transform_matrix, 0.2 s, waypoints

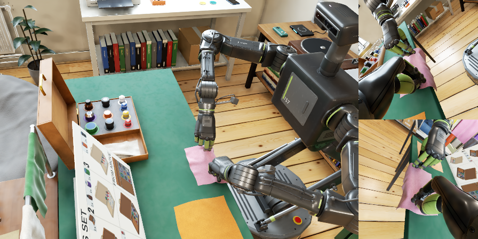R 456 21 794, -1 8 -100, 34 94 8, 0, tips 16 49 121, 24 48 125, 6 46 124, -10 43 56, -22 42 51. L 460 163 793, 0 -11 -99, 0 99 -11, 0, tips 17 -53 121, 26 -47 124, 5 -40 121, -10 -43 56, -22 -41 51. Base. Camera 840 666 1635, -27 -67 -69, -95 30 8
right matrix: -0.941 0.340 -0.006 0.456 0.338 0.937 0.083 0.021 0.034 0.076 -0.997 0.794; gripper: 0.000; thumb: 0.016 0.049 0.121; index: 0.024 0.048 0.125; middle: 0.006 0.046 0.124; ring: -0.010 0.043 0.056; little: -0.022 0.042 0.051
left matrix: -1.000 0.004 0.001 0.460 0.004 0.994 -0.108 0.163 -0.001 -0.108 -0.994 0.793; gripper: 0.000; thumb: 0.017 -0.053 0.121; index: 0.026 -0.047 0.124; middle: 0.005 -0.040 0.121; ring: -0.010 -0.043 0.056; little: -0.022 -0.041 0.051
base: 0.000 0.000 0.000

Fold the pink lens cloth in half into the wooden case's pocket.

right matrix: -0.940 0.340 -0.010 0.455 0.339 0.938 0.080 0.020 0.037 0.072 -0.997 0.792; thumb: 0.019 0.071 0.109; index: 0.019 0.033 0.118; middle: 0.004 0.034 0.117; little: -0.022 0.042 0.052
left matrix: -1.000 0.006 -0.002 0.459 0.006 0.994 -0.105 0.164 0.001 -0.105 -0.995 0.792; thumb: 0.019 -0.072 0.109; index: 0.019 -0.036 0.119; middle: 0.004 -0.034 0.117
